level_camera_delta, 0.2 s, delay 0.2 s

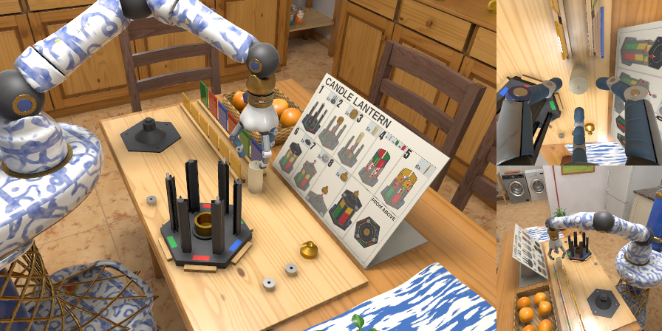R 39 636 867, -1 100 -1, 98 0 -19, 60, tips 0 -38 147, 33 19 147, -33 19 147. Base. Camera 763, 2 61 79, 100 -3 0

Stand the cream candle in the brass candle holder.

R500503500500500499498t500502500i498498500m502499500 B500500500
